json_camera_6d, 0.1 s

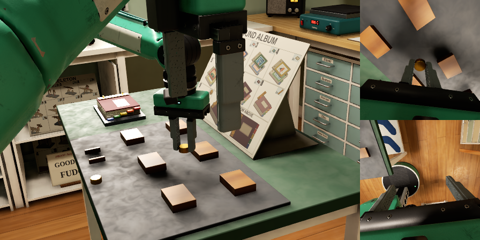R 21 -21 439, 6 93 36, 40 31 -86, 110. L 9 54 931, 6 93 37, -93 -9 37, 24. Camera 474, -6 -93 -36
{"right": {"position": [0.021, -0.021, 0.439], "rotation": [0.916, -0.199, 0.348, 0.396, 0.312, -0.864], "gripper": 0.110}, "left": {"position": [0.009, 0.054, 0.931], "rotation": [-0.375, 0.361, -0.854, -0.925, -0.085, 0.370], "gripper": 0.024}}

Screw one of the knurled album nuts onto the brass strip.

{"right": {"position": [0.021, -0.021, 0.440], "rotation": [0.916, -0.199, 0.348, 0.395, 0.311, -0.864], "gripper": 0.110}, "left": {"position": [-0.014, 0.034, 0.986], "rotation": [-0.183, 0.370, -0.911, -0.981, -0.014, 0.191], "gripper": 0.000}}
